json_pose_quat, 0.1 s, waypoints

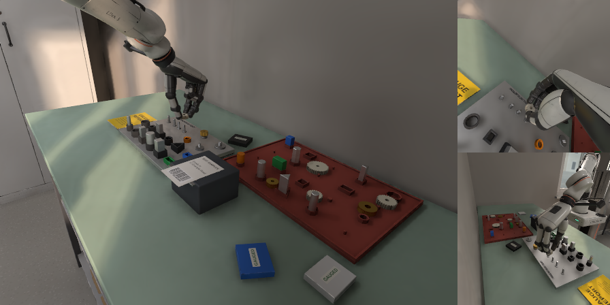R 725 458 78, 0 1 -100, 99 17 0, 17, tips 22 47 177, 34 85 178, 9 84 178, -14 61 79, -31 59 72. Base. Camera 278 -319 394, 57 68 -46, 78 -63 3
{"arm": {"position": [0.725, 0.458, 0.078], "rotation": [0.003, -0.644, -0.765, -0.005], "gripper": 0.017, "thumb": [0.022, 0.047, 0.177], "index": [0.034, 0.085, 0.178], "middle": [0.009, 0.084, 0.178], "ring": [-0.014, 0.061, 0.079], "little": [-0.031, 0.059, 0.072]}, "base": [0.000, 0.000, 0.000]}

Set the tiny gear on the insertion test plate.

{"arm": {"position": [0.707, 0.501, 0.073], "rotation": [0.003, -0.697, -0.717, -0.002], "gripper": 0.003, "thumb": [0.023, 0.059, 0.173], "index": [0.032, 0.079, 0.176], "middle": [0.009, 0.078, 0.176], "ring": [-0.014, 0.061, 0.080], "little": [-0.030, 0.059, 0.073]}, "base": [0.000, 0.000, -0.001]}
